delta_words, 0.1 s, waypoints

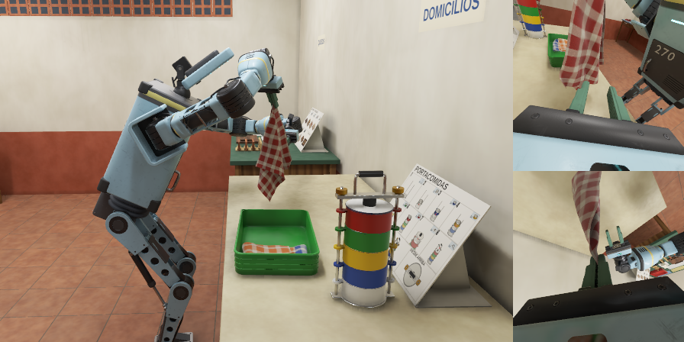R 74 155 1651, 29 85 43, -82 -1 57, 2. L 96 349 1789, -43 31 -85, -89 0 45, 34. Base. Camera 580, 0 25 97, 100 0 0

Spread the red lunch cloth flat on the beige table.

R near 1 tipaway 0 close 2 L tipaway 0 B500500500
